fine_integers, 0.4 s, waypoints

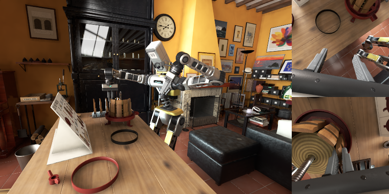R 547 -76 197, 0 0 -100, 94 -33 0, 10. L 404 332 306, 20 -43 -88, -91 -42 0, 62. Base. Camera 998 864 425, -64 -74 -20, -76 65 2
54702,-7627,19670,25596,18208,46,982,40361,33238,30604,23768,-15113,5913,6176,0,0,0

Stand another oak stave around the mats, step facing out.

54655,-7699,20246,25596,18209,48,2582,40395,33230,30586,23767,-15111,5907,6176,-3,-1,0
